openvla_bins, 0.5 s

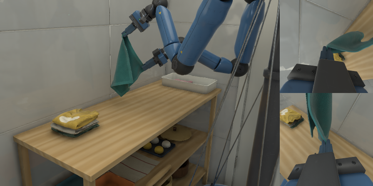R 26 -138 1416, -83 52 21, -13 -54 83, 3. L -74 -298 1323, -75 54 37, 61 78 9, 3. Base. Camera 526, 2 -95 -31

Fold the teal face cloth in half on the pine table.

140 108 158 168 119 102 0 128 142 131 126 147 128 1 128 128 128
